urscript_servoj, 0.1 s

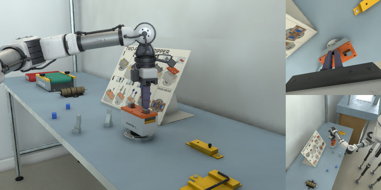R joints -60 95 81 97 -96 -98 -20, 752 95 905, 1 0 -100, -33 -95 0, 8. Torso joints 556. Base. Camera 263 -594 1141, 55 80 -24, 82 -57 0
servoj([-1.0385, 1.6560, 1.4120, 1.6999, -1.6751, -1.7110, -0.3431])
rq_move(236)
set_torso([0.556])
set_base([0.000, 0.000, 0.0000])

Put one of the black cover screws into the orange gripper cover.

servoj([-1.0374, 1.6575, 1.4052, 1.6937, -1.6788, -1.7265, 0.1834])
rq_move(255)
set_torso([0.551])
set_base([0.000, 0.000, 0.0002])
